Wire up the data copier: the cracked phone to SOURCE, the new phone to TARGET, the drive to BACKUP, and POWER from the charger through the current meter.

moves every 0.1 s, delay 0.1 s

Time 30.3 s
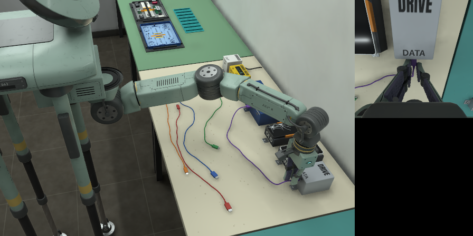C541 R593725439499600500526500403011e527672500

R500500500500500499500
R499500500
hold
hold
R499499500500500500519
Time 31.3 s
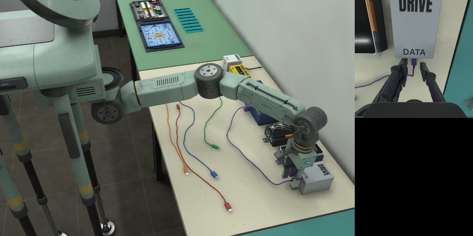C541 R593725439500600500526500403030e527672501

R499499500
R495492499499501499500
R490483500499502497500
R485479503498504493500e492483528
R482481507497507490500
R478485514497509487500
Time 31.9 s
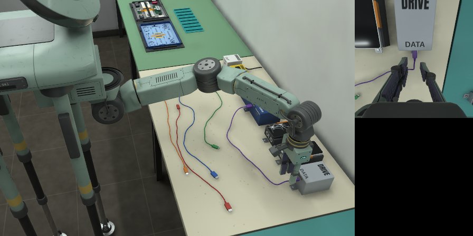C541 R587718440508600498521496402030e524666512

R474491519497510487500
R472496523498510487500e476492552
R471499526500511488500e473494550
R469501529501511489500e471496547
R467502531503512491500e469497544
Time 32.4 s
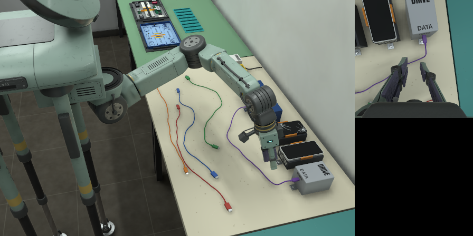C541 R573714452532594491499490400030e510662540

R464502533505512494500e468497539
R464502533507512498500e469498534
R464503533508512502500e471499529
R465503533508512506500e474499523
R467502531508512509500e478500518
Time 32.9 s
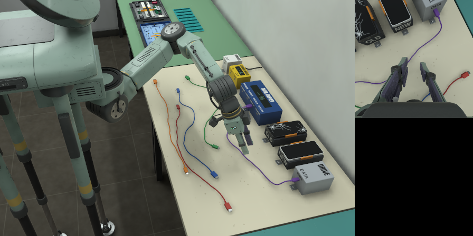C541 R553715470536593492476501403030e493661559

R468503529508511512500e481501515
R469505527507511514500e485503512
R472506525505510515500e488505510
R477509520504509514500
R482513516503508513500
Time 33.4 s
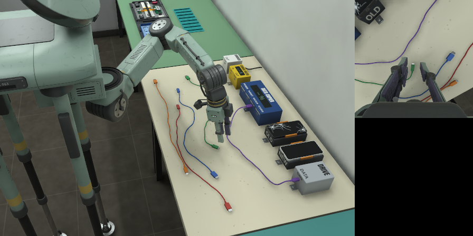C541 R536718485515599498456505410030e485663566

R489514510502506510500
R494514506501504507500
R497511502500502505500
R499508501500501503500
R500504500
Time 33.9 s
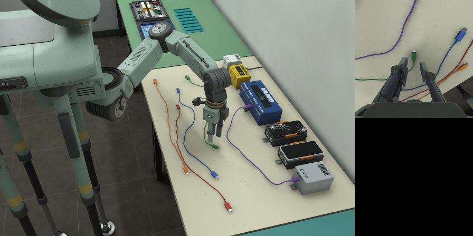C541 R532724489500600499448500414030e486668567

R500502500
hold
hold
hold
R500508499500499500500
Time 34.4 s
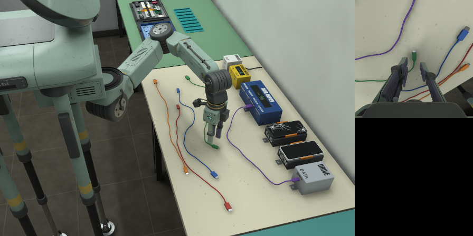C541 R532725489500600500448500415030e486668567

R500515499
R500517499500499500500e501503500
R500515500e501504500
R500512500e501505501
R500508500
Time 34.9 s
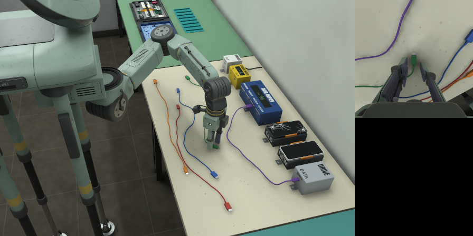C541 R532733488500600500449500414030e487671567

hold
R500501500
R500501500500500500470
hold
hold
hold
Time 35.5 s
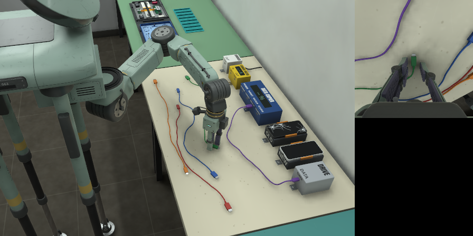C541 R532734489500600500449500414023e487671567

hold
hold
hold
hold
hold
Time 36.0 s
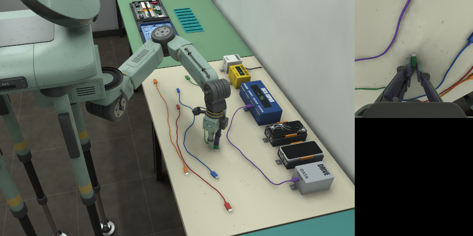C541 R532734488500600500449500414011e487671567

hold
R500489500500499500500
R502478499500496500500
R506470496500492500500
R512468492500488500500e507479488
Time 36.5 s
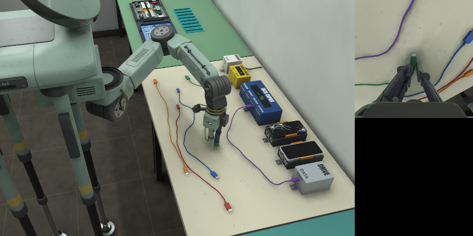C541 R532728488500600500453500412011e487667566

R522474485500485500500
R531483477500484500500
R537493474500484500500
R539500473500484499500
R539503473500484499500e528496469
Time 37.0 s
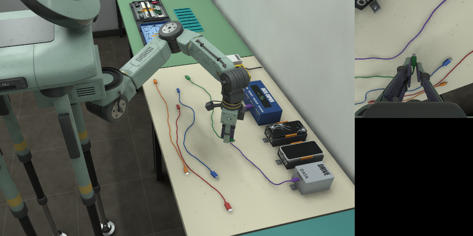C541 R547718477499600500480500402011e501661552

R539503474500483499500e527497467
R541504477500483499500e525501468
R543507481500484499500e522503469
R540509489500485499500
R534510497500487498500
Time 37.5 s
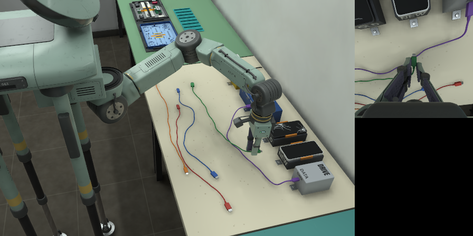C541 R569720465499600500510500401011e514661534

R528510502500490498500
R521509504500493499500
R514506503
R508504502500498500500
R504502501
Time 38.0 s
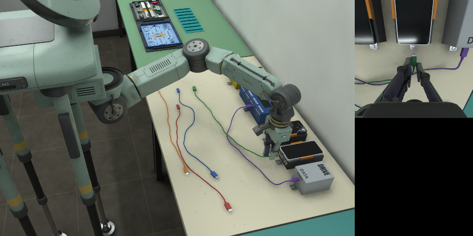C541 R581724465500600500525500403011e518665529

hold
hold
hold
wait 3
R504500501
R507500503
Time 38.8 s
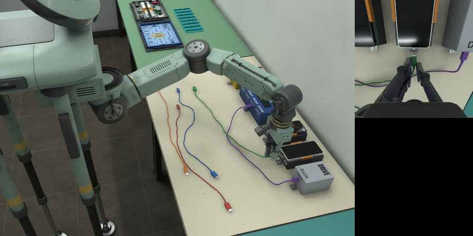C541 R582725466500600500525500403011e518666529

R507501503
R505501502
R505500501500500499500
R505499501
R508499502500500499500e501497496
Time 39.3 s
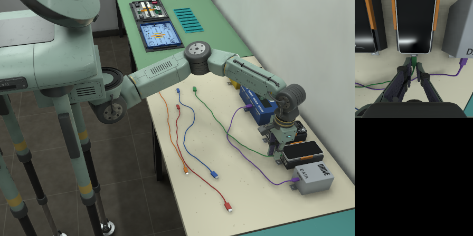C541 R585725467500600500525500403011e519667528

R511499503500500498500
R512500503501500497500
R513500503501500496500
hold
R511500503
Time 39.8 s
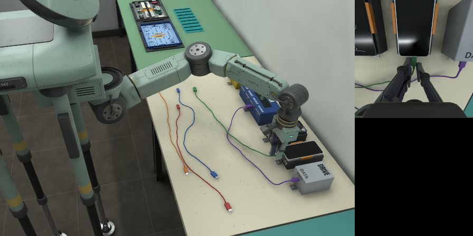C541 R587725467499600501525501403011e519666526

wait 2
R507500502500499497500
R504500501499499498500
R501500501
R500500500
hold
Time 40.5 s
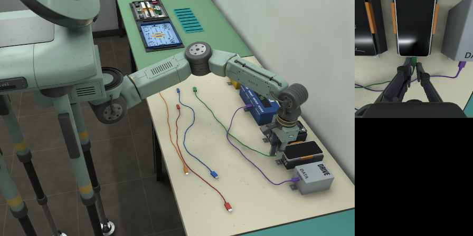C541 R587725467500600499525500403011e519666527

R500499500
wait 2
R500499500500500500519
hold
R499500500
hold
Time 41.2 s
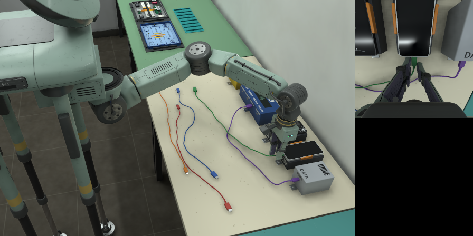C541 R586725467500600500525499403021e519666527

R500500500
hold
R497495500500499499500
R492486500500498498500
R487480504499496495500e487483516
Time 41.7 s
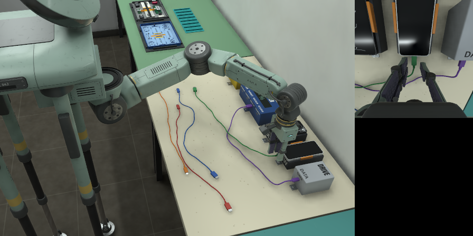C541 R585723467501600500526499403030e518665529

R484480511498493491500e479483528
R481483519498490488500e474494539
R480489526497489487500e470500544
R480494531497488487500
R479497535497488487500
